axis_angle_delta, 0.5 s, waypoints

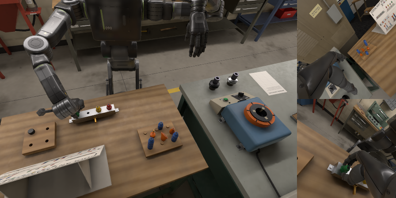R 472 -211 898, 0 0 -100, -99 -16 0, 19, tips 15 29 124, 24 65 125, 6 63 125, -10 42 56, -22 42 51. L 335 351 1223, 0 0 -100, -100 0 0, 96, tips 15 12 123, 21 -106 124, 4 -106 125, -13 -107 122, -28 -104 102. Base. Camera 967 97 1640, -62 9 -78, 7 100 6

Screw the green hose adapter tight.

right position: 0.1 -0.2 -0.1; rotation: 0.00 0.00 -1.00 65.5; gripper: 0.4; thumb: 0.2 1.9 -0.6; index: -0.2 -1.3 -0.4; middle: 0.0 -0.9 -0.4; ring: 0.0 0.0 0.0; little: 0.1 -0.1 0.0
left position: 0.0 0.1 0.0
base: 0.0 0.0 0.0
